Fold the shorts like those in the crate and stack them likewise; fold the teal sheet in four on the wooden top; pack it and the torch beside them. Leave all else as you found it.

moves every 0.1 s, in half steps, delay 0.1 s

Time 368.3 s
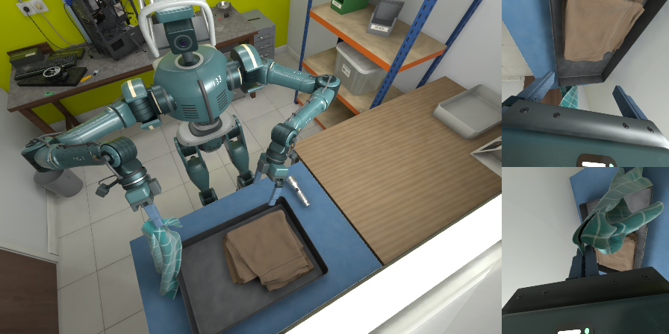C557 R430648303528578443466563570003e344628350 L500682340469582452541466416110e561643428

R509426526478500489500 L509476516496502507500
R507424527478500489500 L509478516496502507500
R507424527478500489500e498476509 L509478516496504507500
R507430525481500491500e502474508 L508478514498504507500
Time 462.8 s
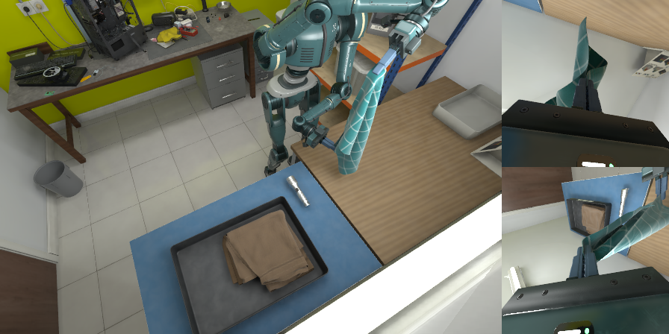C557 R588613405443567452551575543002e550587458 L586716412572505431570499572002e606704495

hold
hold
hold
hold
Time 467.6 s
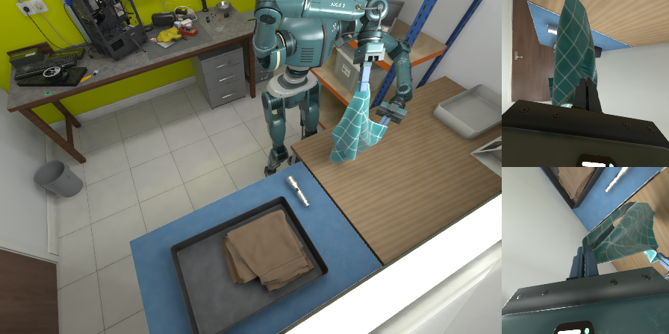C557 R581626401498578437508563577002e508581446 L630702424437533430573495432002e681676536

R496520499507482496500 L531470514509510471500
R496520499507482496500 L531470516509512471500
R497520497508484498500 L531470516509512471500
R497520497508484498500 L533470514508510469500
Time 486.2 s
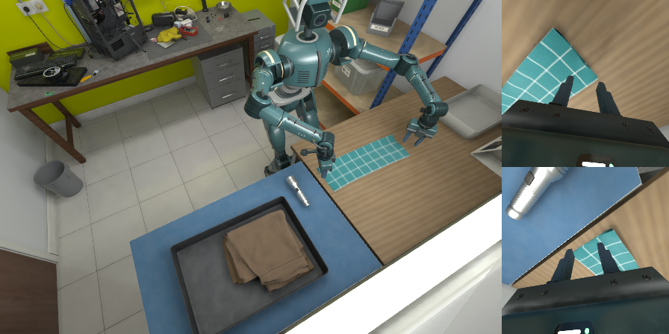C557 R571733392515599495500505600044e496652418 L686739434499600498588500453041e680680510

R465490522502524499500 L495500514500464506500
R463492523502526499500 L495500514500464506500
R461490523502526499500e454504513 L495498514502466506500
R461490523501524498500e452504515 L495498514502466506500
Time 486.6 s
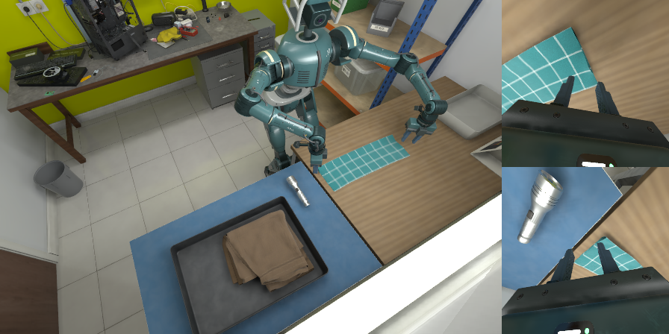C557 R563731397514599493519504598044e487650421 L685739437496600498597503478041e682680513

R463490523501524498500e452510515 L495498512501466504500
R463490525502524499500e452516515 L497500513501466504500
R463492525504524499500e457510518 L495500512502466506500
R461492523502526499500 L495500512502464506500e506496515
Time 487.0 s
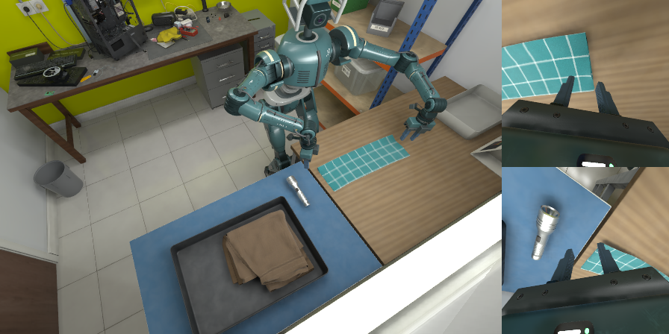C557 R554729402515599491536503593044e476653424 L685738440493600497600507503041e683681516

R461490523502526499500 L495498514502464506500
R463490523502524499500 L497496513501466504500
R463492523501524498500 L495500514502466506500
R467492522501522498500e459518524 L497500511500468506500
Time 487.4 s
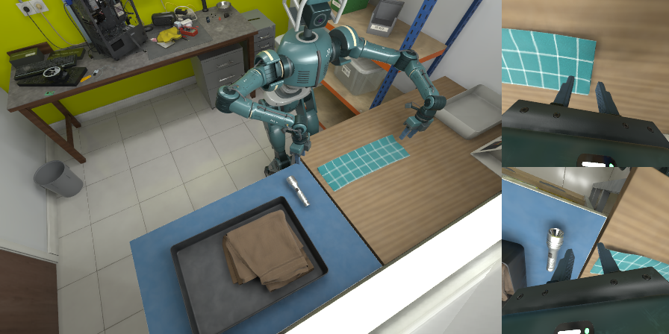C557 R546727407514599490553501585044e467653429 L684738442491599496595510529041e684680520

R477494515502514499500 L498500507501480502500
L499500502500494500500
hold
hold
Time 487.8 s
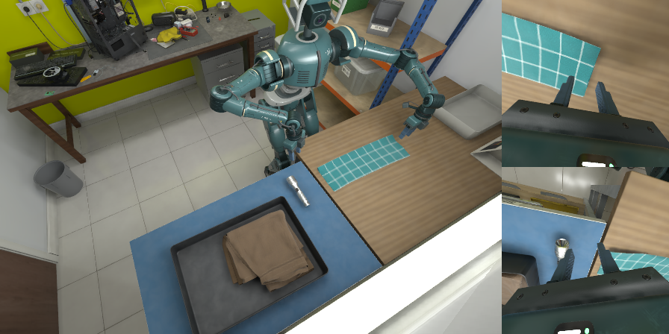C557 R541725410514598490562499578044e461655432 L683738444489599494589512543041e685681522

L501524498502500499495
L502548493501500498492
L502560493501502498500
L502556493
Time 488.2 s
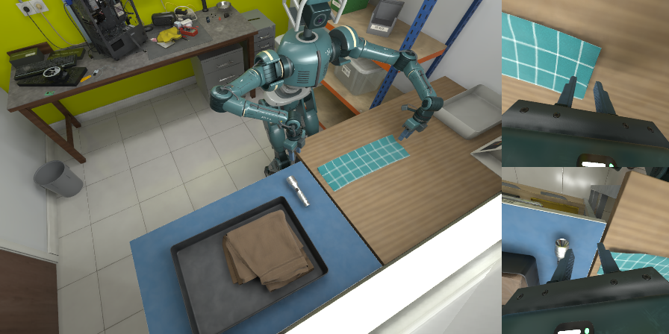C557 R541725410514598490562499578044e462655432 L683743443490599495589511543033e684682521

L503540495
L501526498
L500516500
L498516501
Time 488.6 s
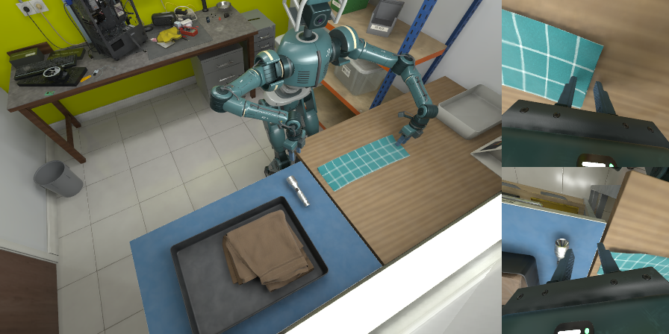C557 R541725409514598490562499578044e462655432 L684752442490599495590511543033e683686519

hold
hold
hold
hold
hold
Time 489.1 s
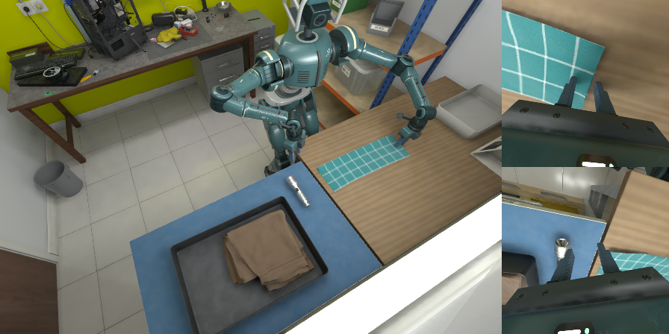C557 R541725410514598490562499578044e462655432 L683754443490599495590511543033e683687519

L500502500
L500504500
L500506500
L500506500
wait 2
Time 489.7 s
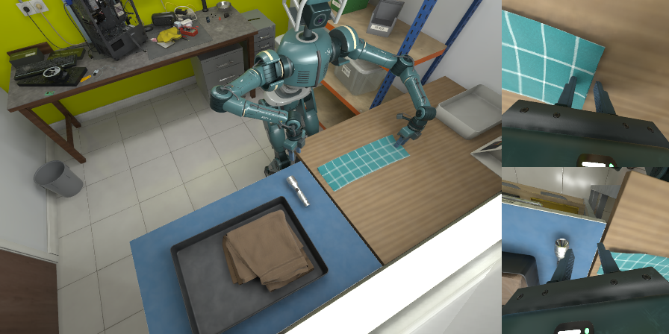C557 R541725410514598490562499578044e462655432 L683755443490599495590511543033e683687519

L498506499500500500491
L495506497500500500483
L491506496
L489506497
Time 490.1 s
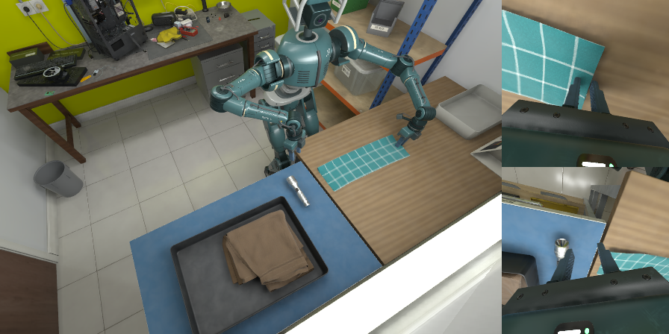C557 R541725410514598490562500578044e462655432 L683755442491599496590510543017e683687519

L491504498501500502497
L493504498
hold
L498504499498500501500
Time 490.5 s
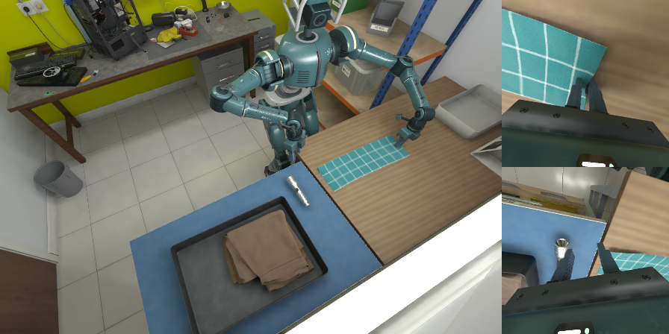C557 R541725410514598490562499578044e462655432 L682755442491599496590510543014e682687518

hold
hold
L498504499502500499494
L496506499501500498493
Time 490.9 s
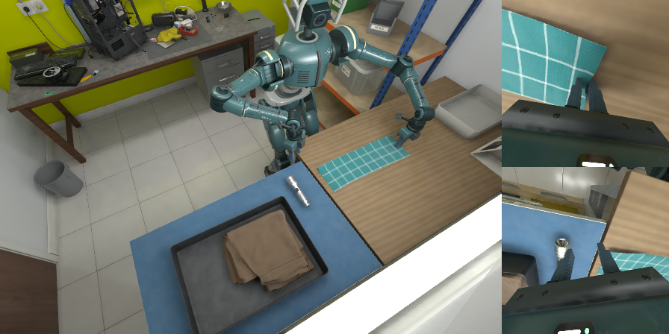C557 R541725410514598490562500578044e462655432 L682755442491599496590510543014e683687519

L496504499501500496493
L498506501
L498508501501500498500
hold
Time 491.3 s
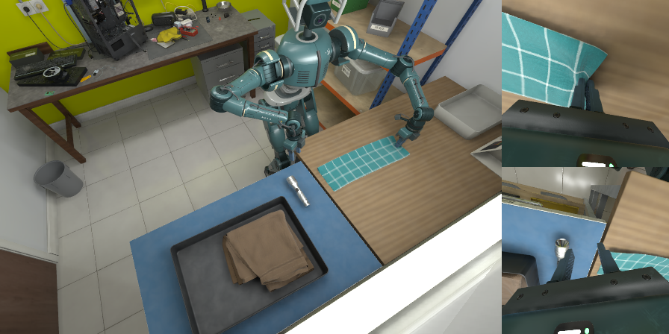C557 R541725410514598490562499578044e462655432 L682754442493600496590508543005e682687518

hold
hold
L498500501
L496490499
L496482499e503484497
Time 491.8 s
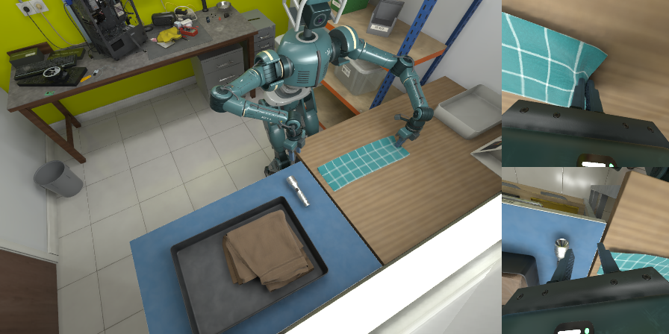C557 R541725410514598490562499578044e462655432 L681754442494600496590507543004e682687518

L496476499500500500495e503484497
L491470496
L486468494
L483466490
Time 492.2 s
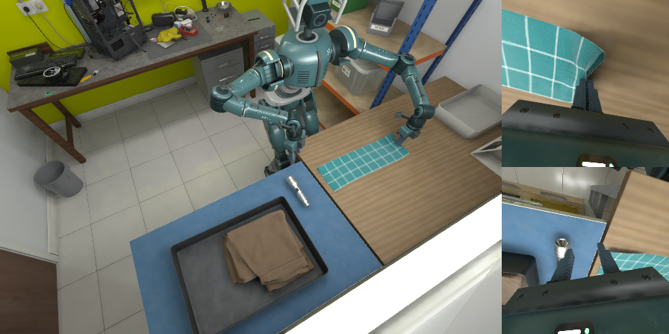C557 R541725410514598490562499578044e462655432 L680749441494600497590507543002e683684518

L481464491
L481464491
L483466492
L488480495
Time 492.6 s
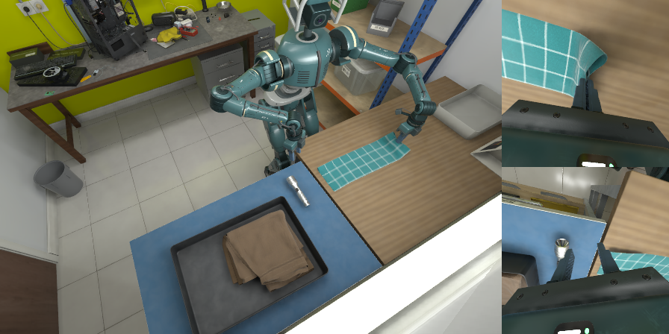C557 R541725409514598490562499578044e462655432 L676742439494600496590507543002e683682516

hold
L500500500
hold
hold
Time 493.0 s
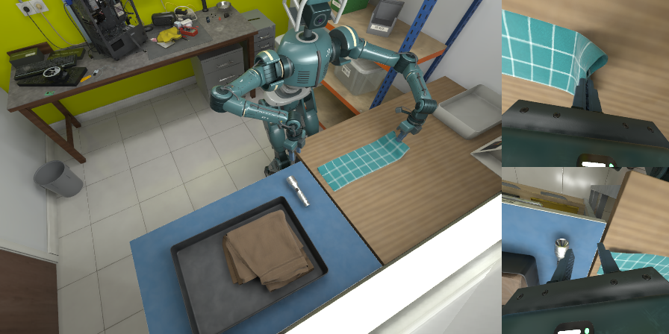C557 R541725410514598490562499578044e462655432 L675739439494600497590507543002e683681516

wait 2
L483482492
L465466485
L455456479
L457456481
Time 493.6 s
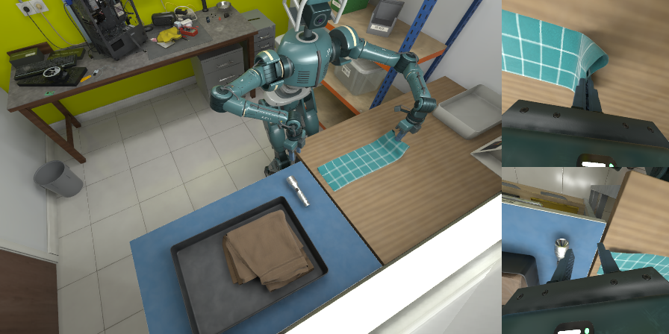C557 R541725409514598490562499578044e462655432 L670735436494600496590507543002e682680514

L457456481
L455458479e488480470
L448466477501502498500e484478465
L443474472501502496500
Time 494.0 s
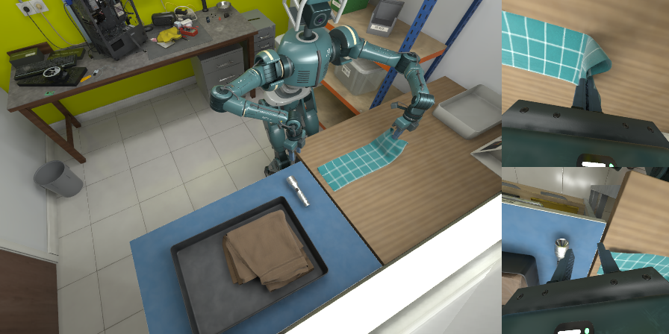C557 R541725410514598490562499578044e462655432 L661725432494600496590507543002e680677508

L438478469500500494500
L436476470500500494500
L436476470500500494500
L436480472500500494500
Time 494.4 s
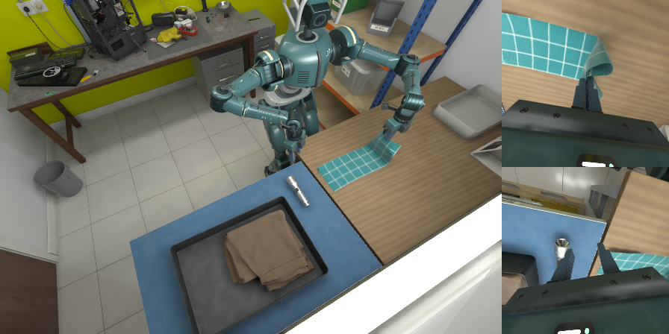C557 R541725410514599490562500578044e462655432 L647720425499600497591502542002e675674499

L436492470499500496500
L431502467497500497500
L431508467496500499500e462494459
L429508468496500499500e458498460
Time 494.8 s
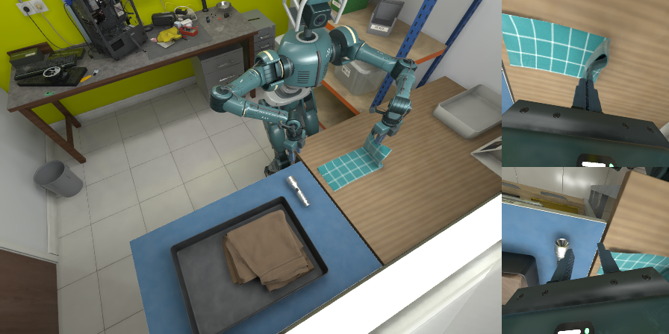C557 R541725409514599490562500578044e462655432 L633719419502600496590500543002e667672489

R500500500 L429506468e453500459
L431510469498500499500
L438516469
L447524473496500499500
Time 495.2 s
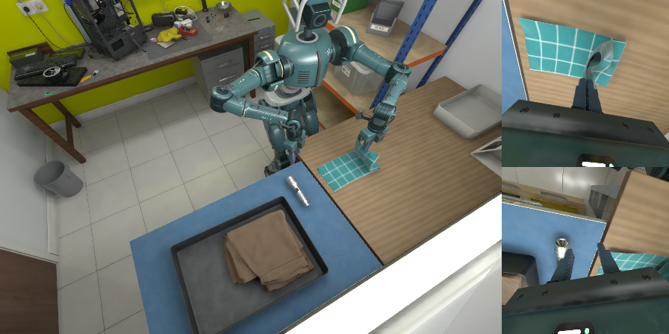C557 R541726409514599490562500578044e462656432 L618721412503600494590500543002e657672480

L450528476
L452526478496500499500
L450526476
L455526479498500499500
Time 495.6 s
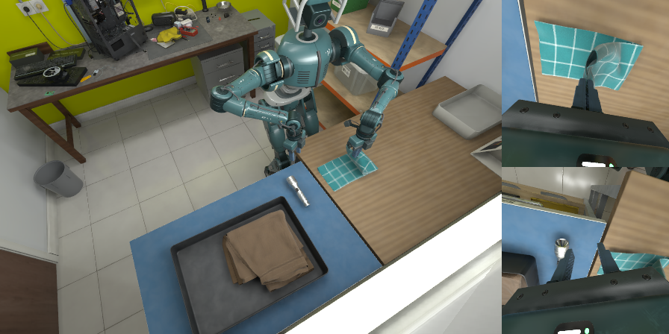C557 R541726409514599490562500578044e462656432 L607726407504600491590500543002e648675475

L472516487
hold
L500500500
hold
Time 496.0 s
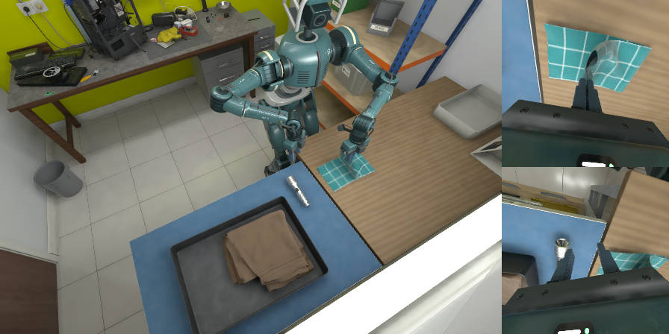C557 R541726409514598490562500578044e462656432 L602729404504599490590500543002e642676472

hold
hold
L500500500
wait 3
L488510495
L476520488
L469526486
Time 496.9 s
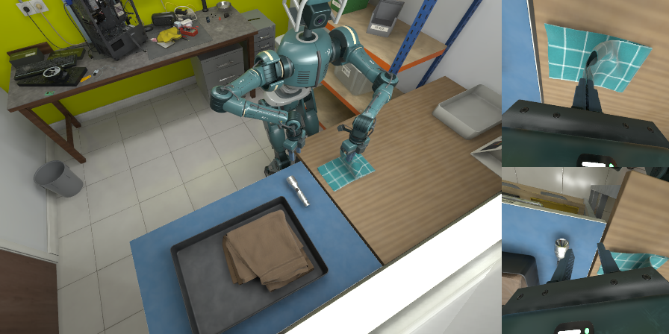C557 R541725410514598490562500578044e462656432 L602730404504599490590500543002e641677472

L471524485
L472524487
L472524487
L471524485
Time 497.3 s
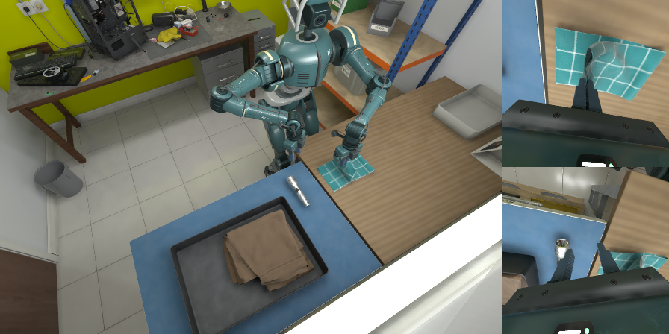C557 R541726409514598490562500578044e462656432 L595735401504599490590500543002e634679469

L471524485e465502493
L474522488
L481518491
L483518492
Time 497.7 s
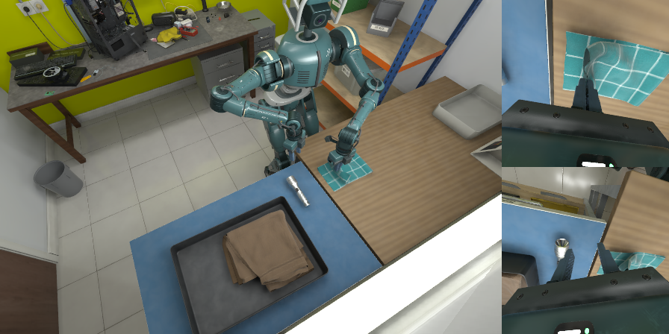C557 R541725409514598490562499578044e462655432 L589740398504599490591500542002e626681467

L483518492
L481518493
L483516492
L490510494
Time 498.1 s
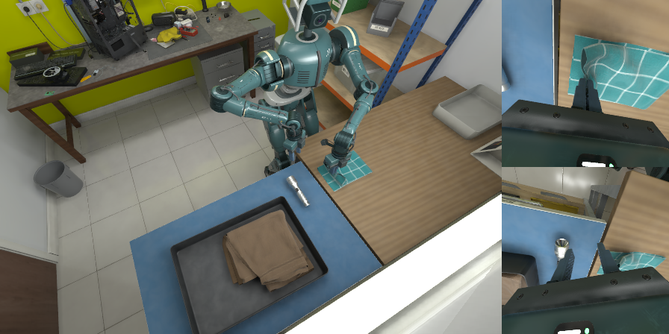C557 R541726409514599490562500578044e462655432 L586744396504599490591500542002e621683467

hold
hold
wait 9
L498502501
L496506499
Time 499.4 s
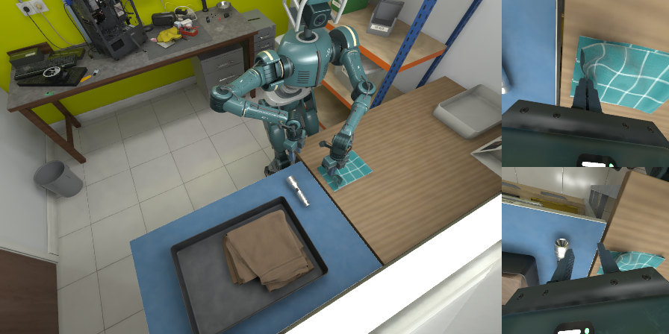C557 R541726409514598490562499578044e462655432 L584745396504599490591500542002e619683466

L493512498
L491516496
L491516496
L491514496
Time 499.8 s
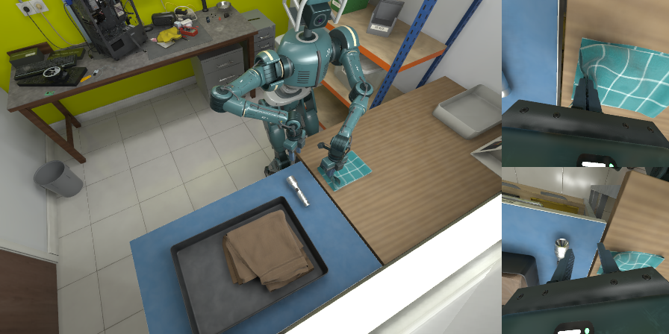C557 R541726409514598490562499578044e462655432 L583748395504599490591500542002e616684466

L493512496
L493512498
L495512497
hold
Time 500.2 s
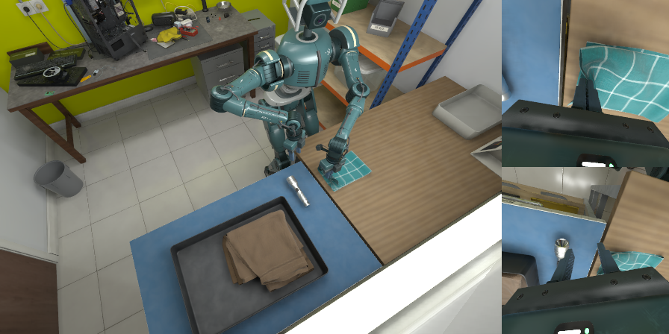C557 R541725410514598490562500578044e462655432 L581750395504599490591500542002e613685466

hold
hold
hold
L505498503
L507492504500498500511
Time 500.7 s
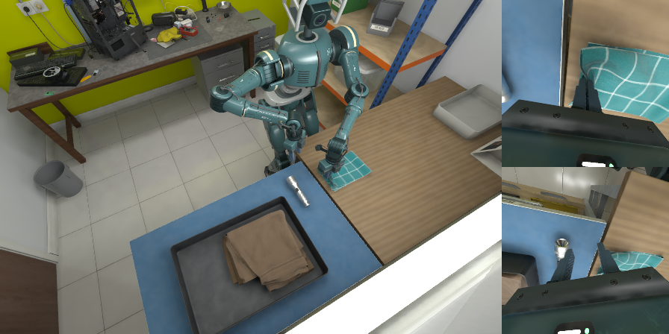C557 R541726410514598490562500578044e462655432 L581750394504599490591500542002e612686466

L504492501
L495494497500500500518
L493494496499502502500
L493492496498502507508
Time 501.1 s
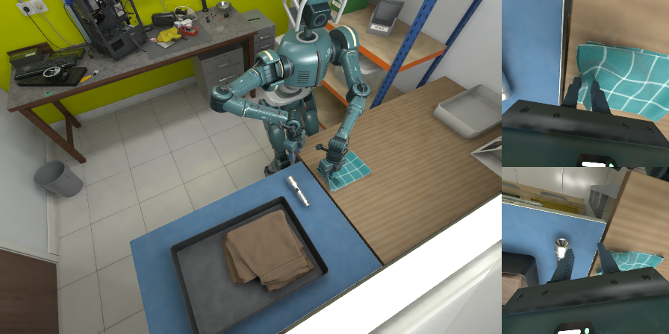C557 R541726409514598490562499578044e462655432 L581749395504599490590501543026e613685466

L497484497498500507500
L500478500499500502503
L502474501499500502500
L507474502499500502504
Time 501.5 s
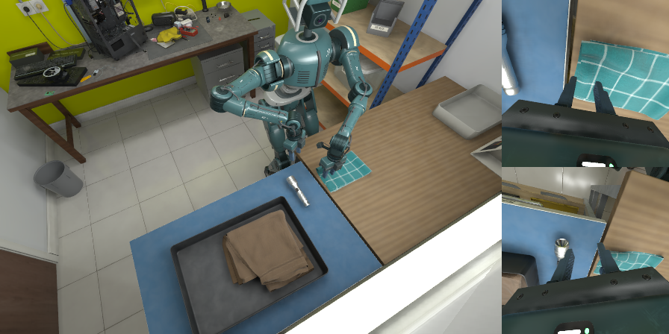C557 R541726409514598490562499578044e462655432 L580745394501599488591504542033e615684466

L524472510501500504500
L543470519503500503504
L554468523504500505500e572486511
L554468524504500505503e571486516
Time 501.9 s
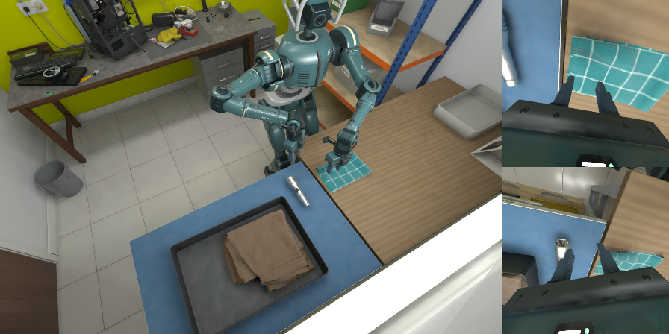C557 R541726409514598490562499578044e462655432 L586739397498599489590506542041e624682467

L552470525504500505500e565486517
L550472524
L533482514502502501500
L510494506
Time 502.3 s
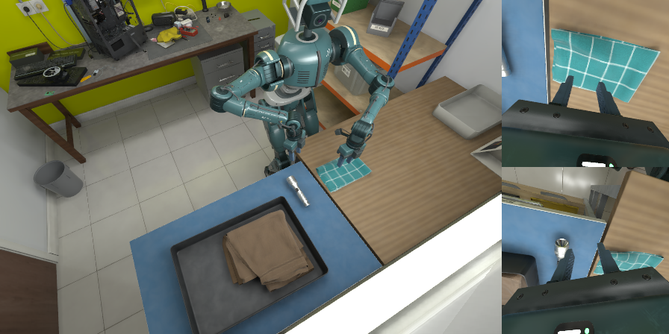C557 R541726410514598490562499578044e462655432 L598733402495599491590509542044e639679471

L498500501501500502500
hold
hold
L531504514499500504504
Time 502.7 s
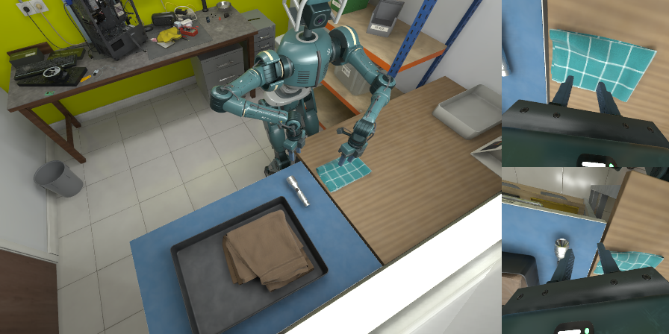C557 R541726409514598490562499578044e462655432 L598733402494599491590509542044e640679471

L560508531499498511508
L577510537498498515500
L575510538498498515503
L574510536498498515500
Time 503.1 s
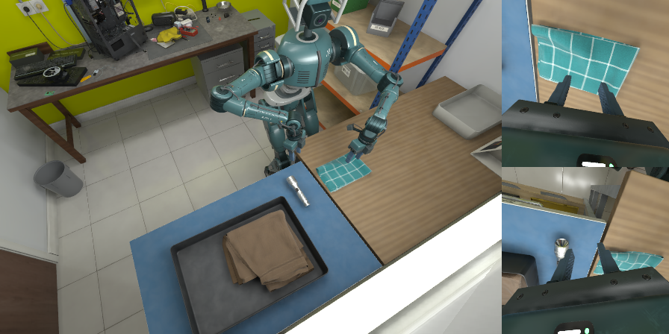C557 R541725410514598490562499578044e462655432 L610734408486598490589517543055e652682478

L570512535497498513500e560516554
L551520526499498511500e543510542
L528528517500500506500
L517532510499500504500
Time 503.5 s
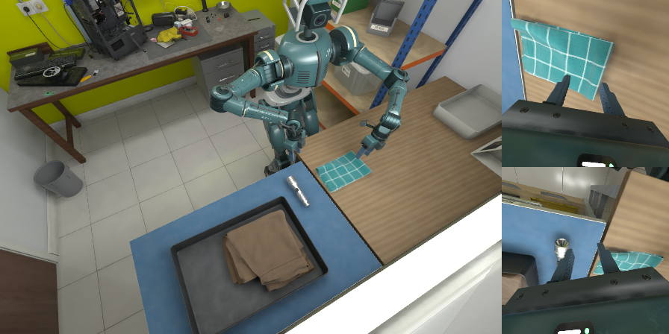C557 R541725410514598490562499578044e462656432 L622738415477597488586526544055e665686489

L517530508499500502503
L512518505499500502500
hold
hold
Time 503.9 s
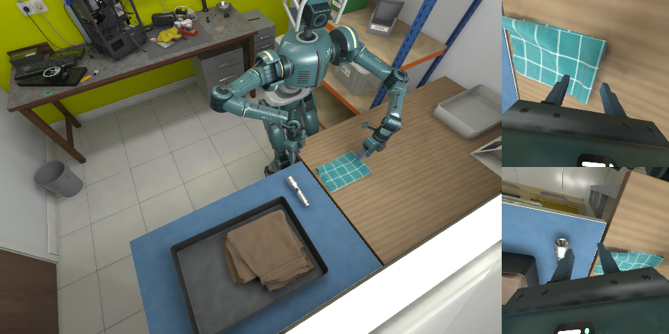C557 R541725410514598490562499578044e462656432 L625743416475596487586528543058e667689493

hold
hold
L500516500503500495494
L498530499504500491490
L496536499506502490500
